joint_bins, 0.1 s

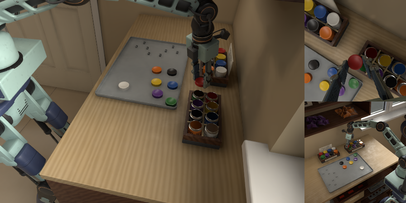R joints 9 63 37 55 -30 59 -20, 729 114 112, 16 14 -98, 65 -76 0, 45. Torso joints 401. Base. Camera 613 -589 637, -7 72 -69, 99 12 3

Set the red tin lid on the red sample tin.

124 140 128 100 129 140 117 65 128 128 128 128
